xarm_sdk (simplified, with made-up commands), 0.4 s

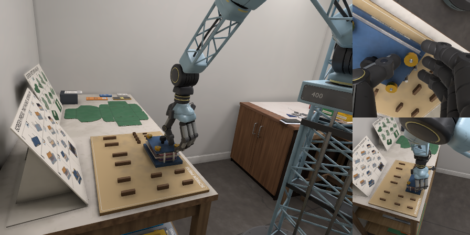R 525 -378 91, 0 0 -100, -27 96 0, 37, tips 0 -31 175, 30 24 177, 0 30 178, -30 24 177. Camera 1022 240 472, -58 -75 -32, -81 58 9
arm.set_servo_cartesian([525.4, -378.4, 91.1, -179.9, 0.1, -164.6])
arm.set_gripper_position(207)
arm.move_thumb(0.0, -30.6, 175.5)
arm.move_index(30.3, 24.3, 177.2)
arm.move_middle(0.0, 29.7, 178.3)
arm.move_ring(-30.3, 24.2, 177.3)

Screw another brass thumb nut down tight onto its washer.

arm.set_servo_cartesian([525.3, -378.9, 124.7, -179.8, 0.1, -164.6])
arm.set_gripper_position(194)
arm.move_thumb(0.0, -30.0, 175.5)
arm.move_index(30.3, 26.8, 177.8)
arm.move_middle(0.0, 27.9, 178.4)
arm.move_ring(-30.3, 27.0, 177.7)
